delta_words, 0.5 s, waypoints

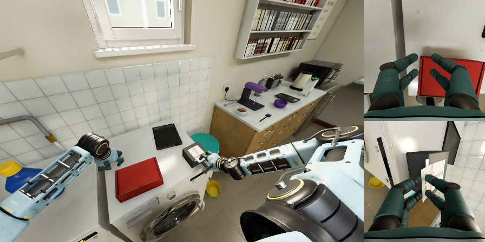R 126 591 420, -41 64 65, -33 -77 54, 0, tips 19 -7 132, 19 9 132, -19 9 132, -19 -7 131. L -338 524 349, -17 94 30, 88 0 48, 24, tips 18 20 131, 19 -20 131, -19 -20 131, -19 20 131. Base. Camera 675, 0 61 80, 100 0 0

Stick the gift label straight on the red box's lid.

R left 1 up 6 away 2 tipaway 0t500515491i500476486m500476486r500522487 L away 1 open 1t500500500i500500500m500500500r500500500 B500500500
